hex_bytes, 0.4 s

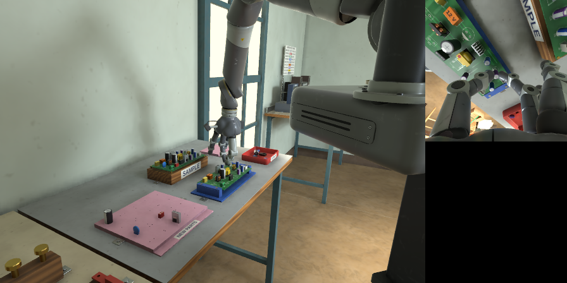R 61 357 1050, -3 100 5, -38 -6 92, 6, tips 0 -15 175, 30 99 175, 0 14 178, -30 105 172. Base. Camera 419, 0 26 96, 100 -1 0

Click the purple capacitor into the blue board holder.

8067FB858800800800FFF800800800800800800800800800800800800800800800
